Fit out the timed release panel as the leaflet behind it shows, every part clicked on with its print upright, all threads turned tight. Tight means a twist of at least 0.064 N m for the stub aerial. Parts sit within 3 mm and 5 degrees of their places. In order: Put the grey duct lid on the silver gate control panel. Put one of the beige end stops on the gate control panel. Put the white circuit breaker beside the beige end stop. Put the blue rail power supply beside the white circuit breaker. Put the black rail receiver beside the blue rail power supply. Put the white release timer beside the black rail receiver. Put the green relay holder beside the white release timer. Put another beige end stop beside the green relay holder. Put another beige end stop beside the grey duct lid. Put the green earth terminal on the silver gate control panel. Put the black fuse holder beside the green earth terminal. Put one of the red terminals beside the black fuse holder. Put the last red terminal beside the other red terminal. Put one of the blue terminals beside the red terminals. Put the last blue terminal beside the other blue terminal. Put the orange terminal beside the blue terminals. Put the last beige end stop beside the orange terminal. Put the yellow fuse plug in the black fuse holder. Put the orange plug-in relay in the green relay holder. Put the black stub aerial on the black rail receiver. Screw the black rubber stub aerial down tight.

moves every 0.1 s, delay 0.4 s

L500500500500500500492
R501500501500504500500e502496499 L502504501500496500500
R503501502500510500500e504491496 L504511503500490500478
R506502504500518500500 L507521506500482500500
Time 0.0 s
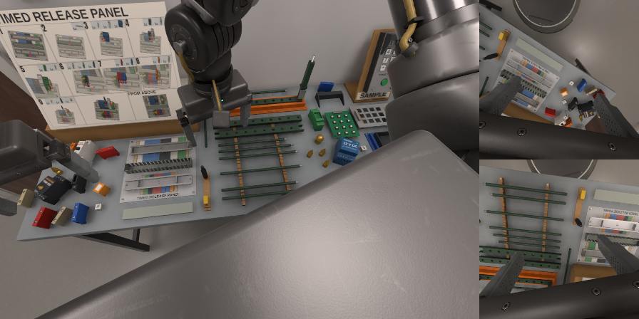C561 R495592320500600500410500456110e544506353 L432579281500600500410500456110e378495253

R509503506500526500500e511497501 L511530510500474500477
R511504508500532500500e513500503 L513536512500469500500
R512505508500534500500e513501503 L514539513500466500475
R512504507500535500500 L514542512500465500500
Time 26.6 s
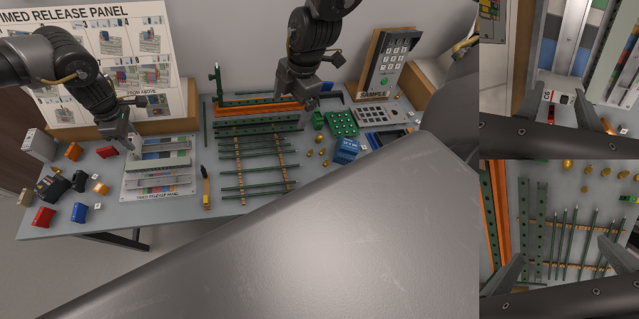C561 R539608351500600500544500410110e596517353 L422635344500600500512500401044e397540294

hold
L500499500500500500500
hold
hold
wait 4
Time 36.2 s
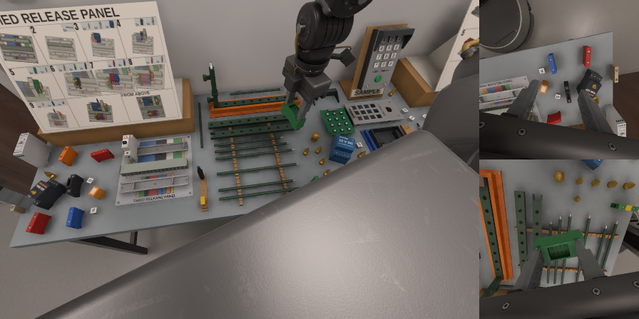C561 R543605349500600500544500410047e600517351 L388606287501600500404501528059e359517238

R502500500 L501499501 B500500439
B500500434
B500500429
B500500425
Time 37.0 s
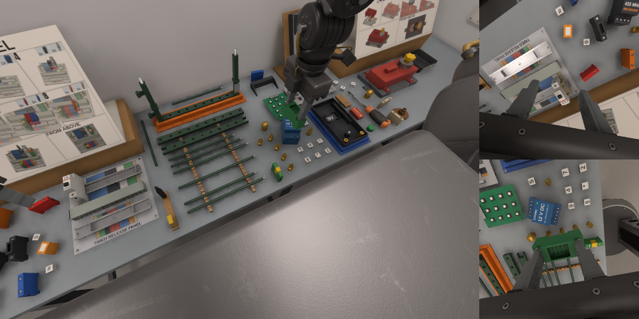C561 R543606349500600500544500410047e601517351 L388606288501600500404501528059e359517238

R500499499 B500500415
B500500417
B500500416
B500500418
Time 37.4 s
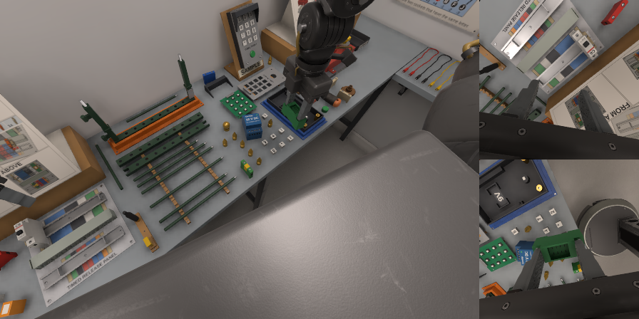C561 R543606349500600500544500410047e601517351 L388606288501600500404501529059e359517238

B500500421
B500500424
B500500427
B500500433
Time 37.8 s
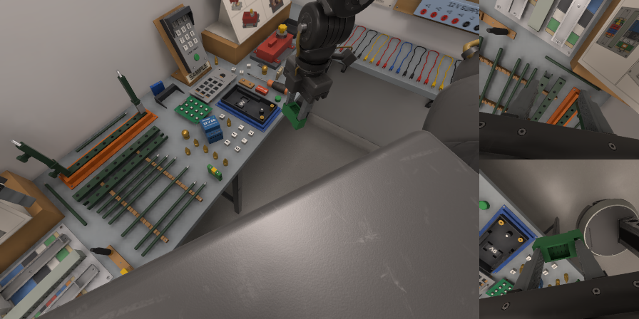C561 R543605349500600500544500410047e601517351 L388606288501600500404501529059e359517238

B500500437
L500500499 B500500443
B500500448
L499500499 B500500455
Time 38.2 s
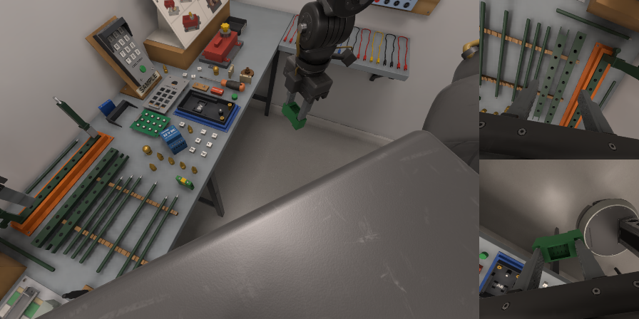C561 R543605349500600500544500410047e601517351 L388606288501600500404501529059e359517238

R499500500 B500500462
L499500499 B500500469
B500500476
B500500483
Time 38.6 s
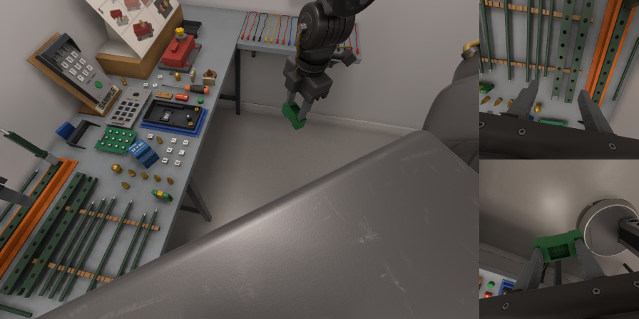C561 R543605349500600500544500410047e601517351 L388606288501600500404501529059e359517238

R499499500 L499500499500499500500 B500500491
B496500494
L500500499 B485500485
R500499498 L501499498 B470501469
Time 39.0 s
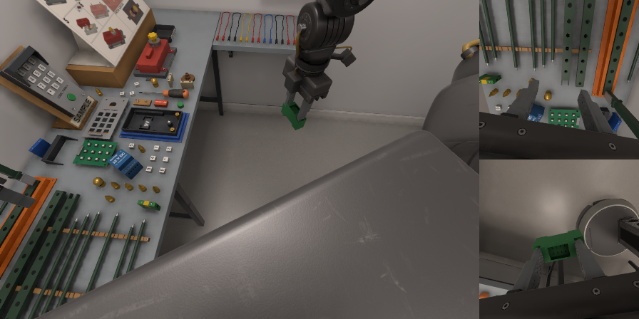C561 R543606349500600500544500410047e600517351 L388606288501600500404501529059e359517238

R504499496501500500500 L504497497 B457502454
R506498495 L505496497501501501500 B447502445
B444503442
L500500499 B446503443
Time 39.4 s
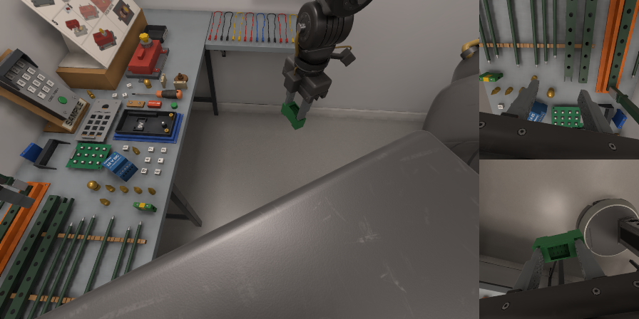C561 R543606349501600499544499410047e601516350 L388606287501600499404501528059e360517236

B453502451
B464501465
L497501501 B479500479
R497501503
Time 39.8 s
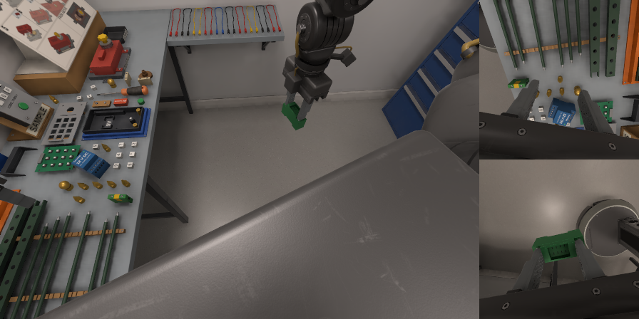C561 R543606349500600500544500410047e599517351 L388605288500600500404500529059e358517238

L497502502
hold
L499500500500499500500
hold
